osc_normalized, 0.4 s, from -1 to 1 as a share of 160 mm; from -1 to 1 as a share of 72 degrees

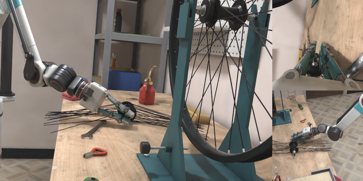R 785 115 38, 81 40 -42, -33 -27 -90, 16. Camera 1303 -672 275, -52 84 -15, 84 54 10

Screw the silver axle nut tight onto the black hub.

[0.009, 0.016, 0.014, -0.162, 0.195, 0.004, 1.00]
